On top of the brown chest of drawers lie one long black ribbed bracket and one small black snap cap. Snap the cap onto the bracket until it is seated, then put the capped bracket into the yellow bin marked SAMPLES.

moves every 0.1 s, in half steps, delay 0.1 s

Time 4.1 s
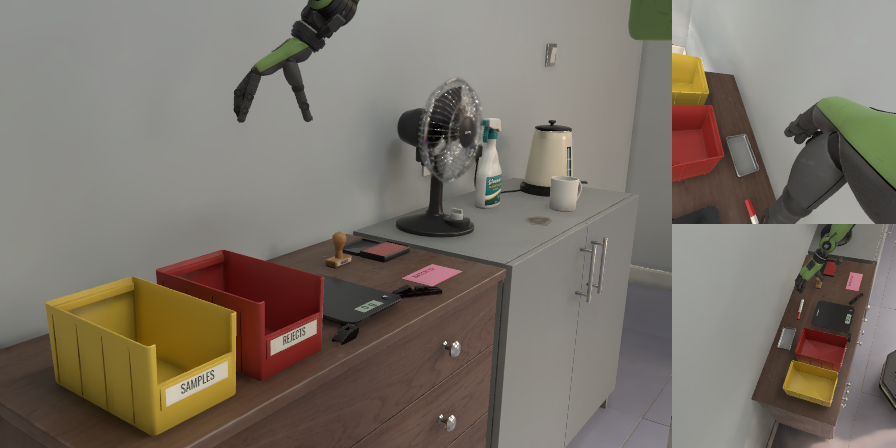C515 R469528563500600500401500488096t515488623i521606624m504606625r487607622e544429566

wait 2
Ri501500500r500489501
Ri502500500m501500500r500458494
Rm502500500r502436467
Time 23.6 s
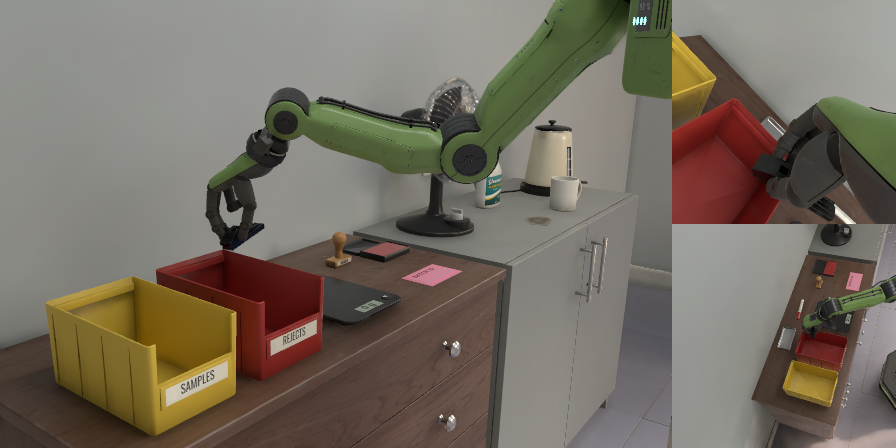C515 R453573528505600501407505536017t517531624i524563625m507562625r490543556e549536524

R447502403494472493500
R457502399493476493500
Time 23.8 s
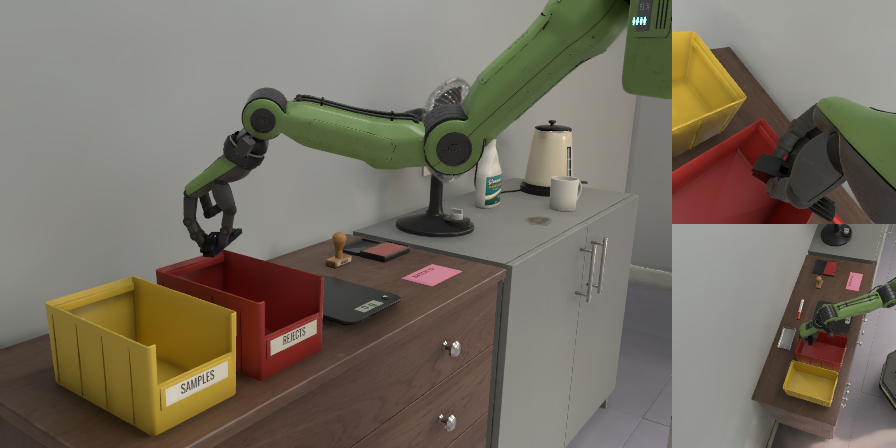C515 R447574518509600500404508525017t517531624i524563625m507562625r490543556e541532518

R466502395491478494500
R470500394491480498500
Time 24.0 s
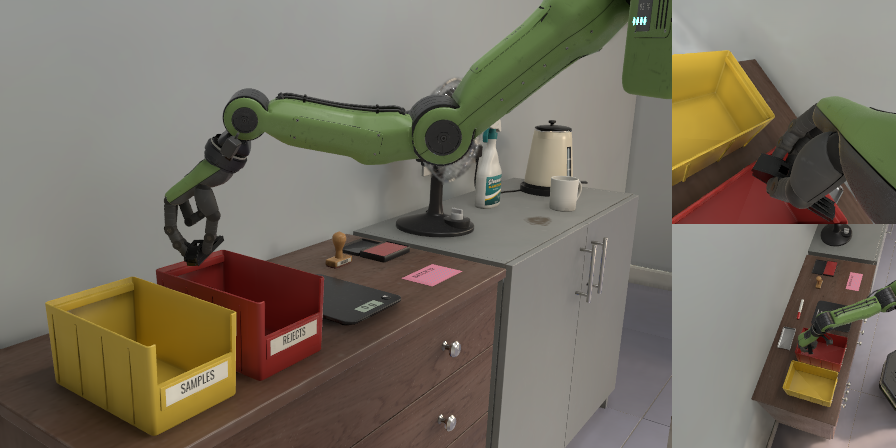C515 R443574507511599498402512517017t517531624i524563625m507562625r490543556e536528511

R474500393490482500500
R480498392490484502500
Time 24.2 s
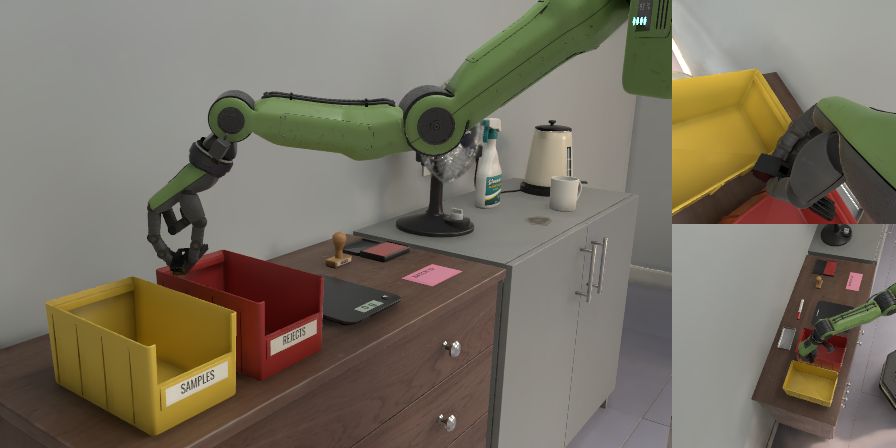C515 R439574494513599495401513508017t517531624i524563625m507562625r490543556e530521502

R484496391490486502500
R488496392491486504500
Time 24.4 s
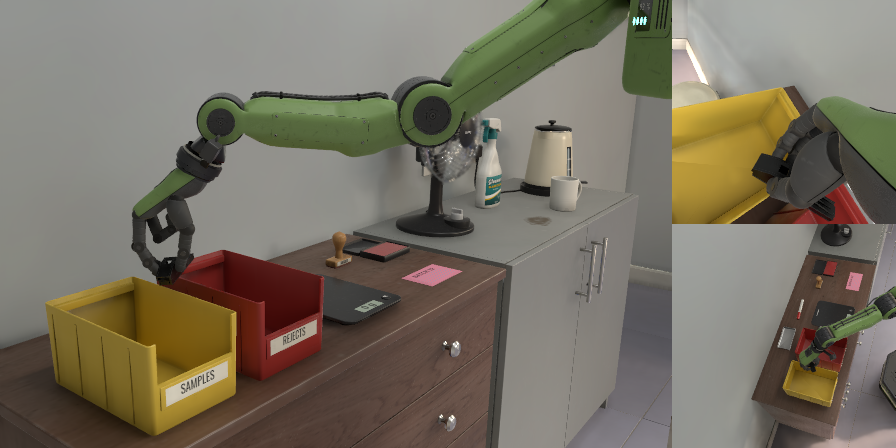C515 R438574485512599493401513503017t517531624i524563625m507562625r490543556e529520500

R491496406491490504500
R498496429493492504500
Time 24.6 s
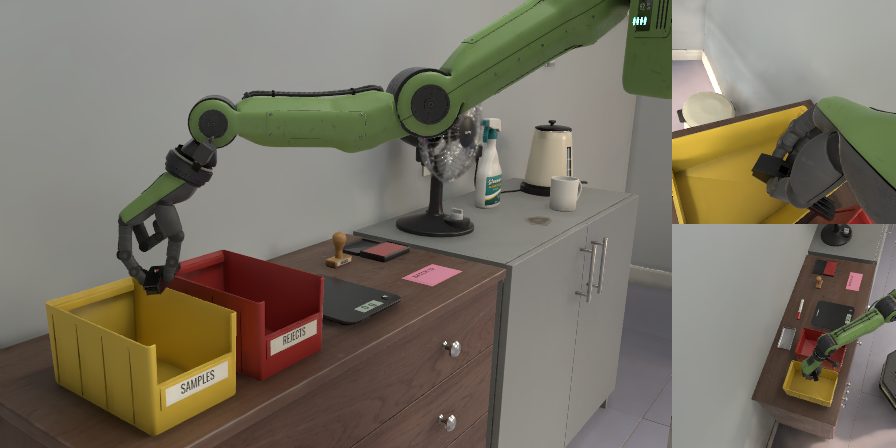C515 R436574474512599491401512498017t517531624i524563625m507562625r490543556e527516495

R500496459
hold
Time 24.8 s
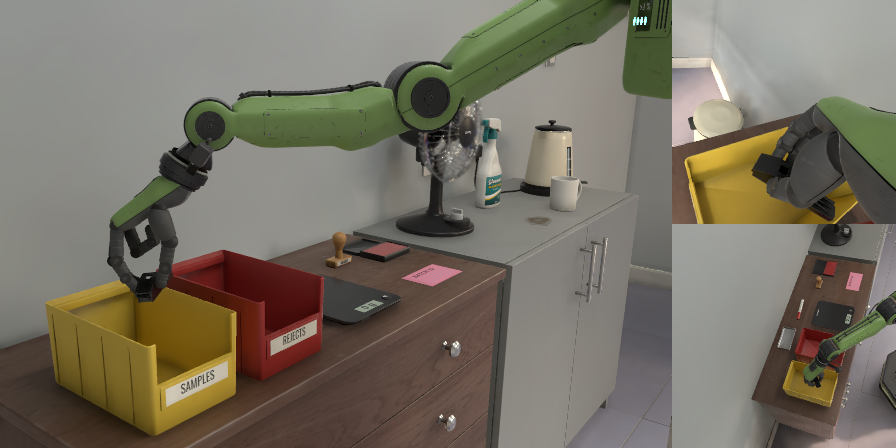C515 R436573467511599489401510495017t517531624i524563625m507562625r490543556e526514491

R500500498
hold
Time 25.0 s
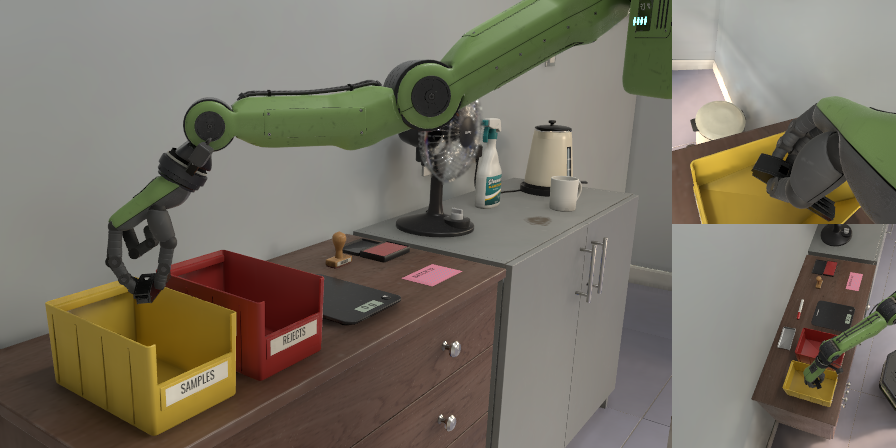C515 R436573467511599488401510495017t517531624i524563625m507562625r490543556e526513490

hold
hold
R502506500e498502500
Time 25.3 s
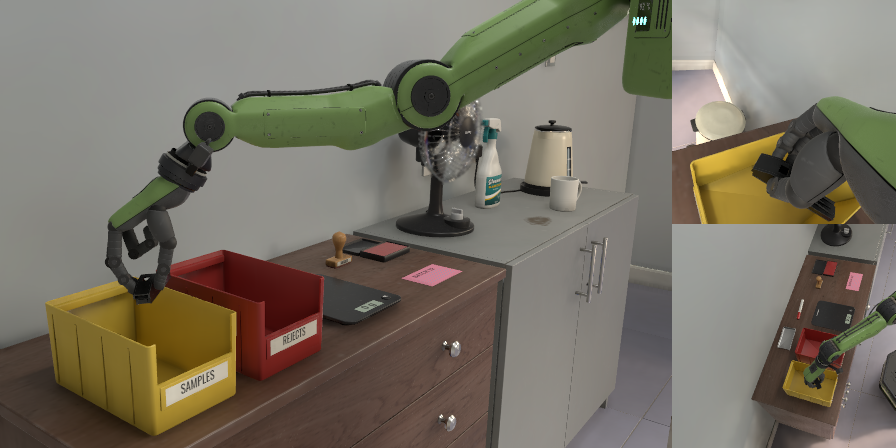C515 R436573467511599488401510495017t517531624i524563625m507562625r490543556e526513490

R500518500e498514500
R500534500e498530500
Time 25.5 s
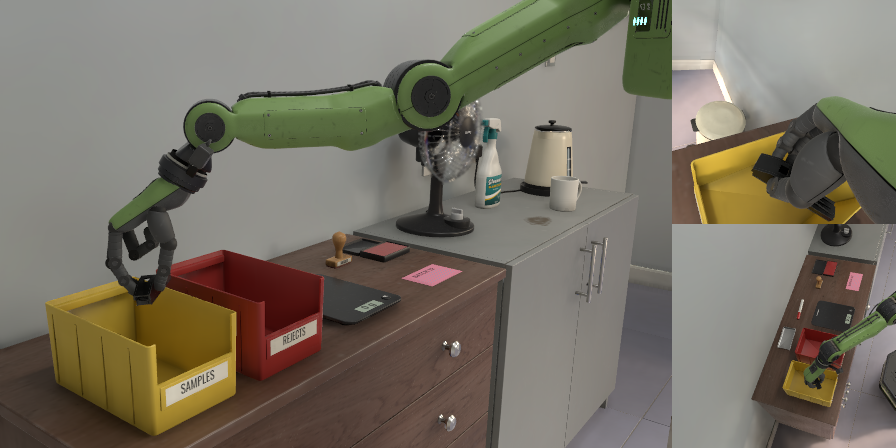C515 R436574467511599488401510495017t517531624i524563625m507562625r490543556e526513490

R500546500e498538500
R500548500e496536501
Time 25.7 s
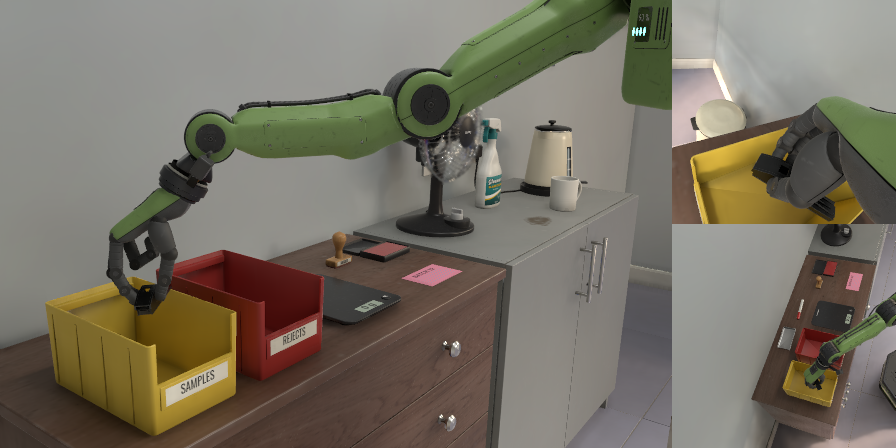C515 R436578467511599488401510495017t517531624i524563625m507562625r490543556e526516490

R500542500e496534501
R500536500e498534500
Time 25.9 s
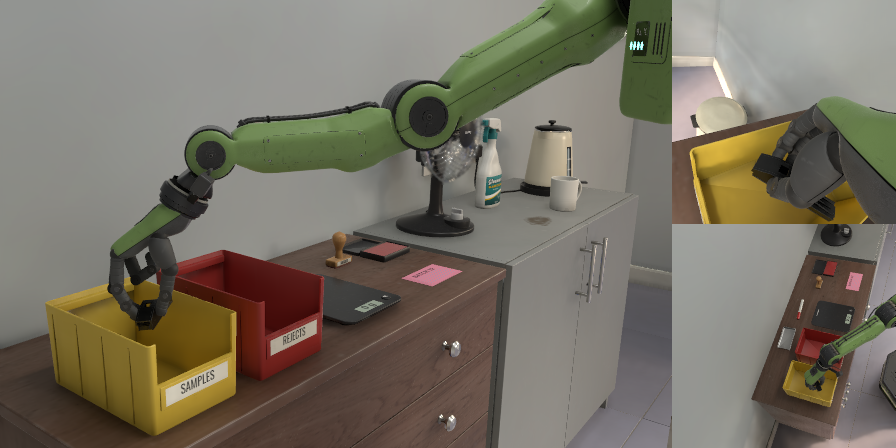C515 R436583467511599488401510495017t517531624i524563625m507562625r490543556e526520490

R500534500500500500500e498536500
R500538500e498536500
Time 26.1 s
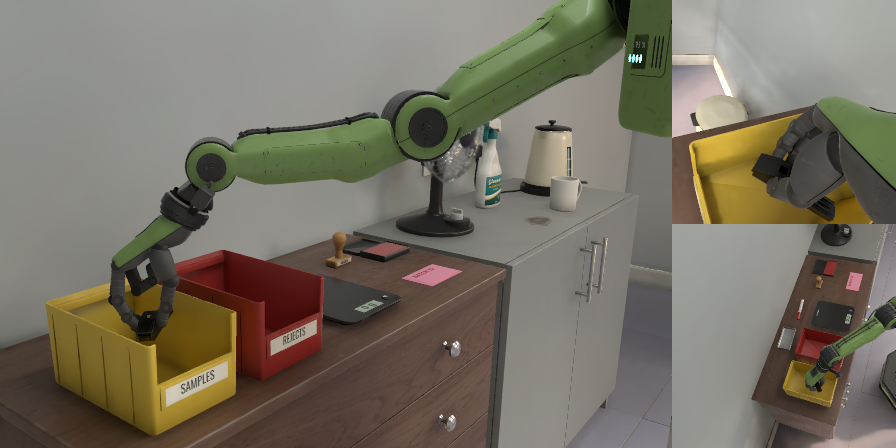C515 R436587467511599488401510495017t517531624i524563625m507562625r490543556e526523490

R500538500e498538500
R500536500e500538500
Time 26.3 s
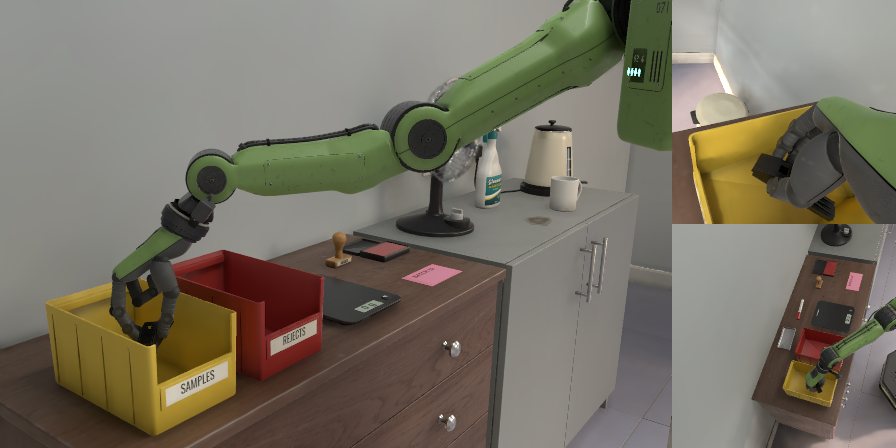C515 R436591467511599488401511495017t517531624i524563625m507562625r490543556e525527490

R500534500e500538500
R500536500e498538500
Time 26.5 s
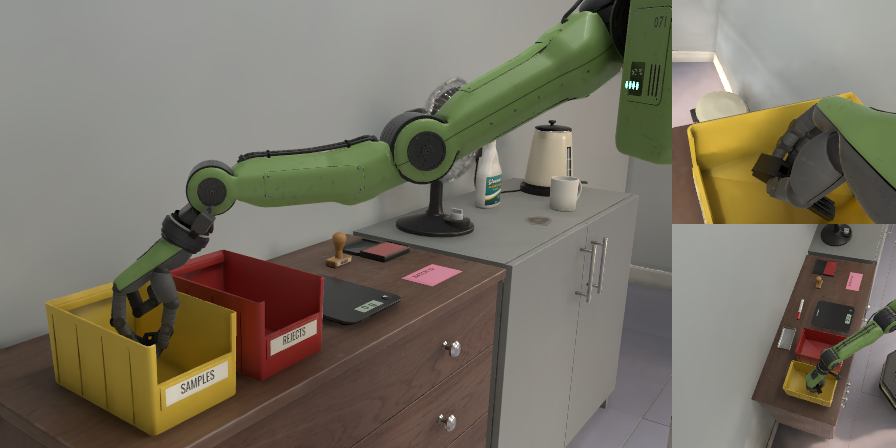C515 R436596467511599488401511495017t517531624i524563625m507562625r490543556e526533490

R500538500e498538500
R500538500e498538500
